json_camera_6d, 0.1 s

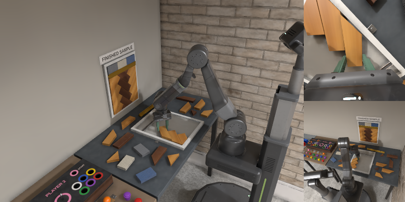R 70 177 1526, 5 87 49, -97 17 -19, 49. Base. Camera 946, -5 -87 -49
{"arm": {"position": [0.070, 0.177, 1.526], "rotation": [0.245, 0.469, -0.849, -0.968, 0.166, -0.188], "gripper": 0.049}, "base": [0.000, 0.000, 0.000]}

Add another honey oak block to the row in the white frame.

{"arm": {"position": [0.073, 0.185, 1.525], "rotation": [0.247, 0.470, -0.848, -0.968, 0.164, -0.191], "gripper": 0.059}, "base": [0.000, 0.000, 0.001]}
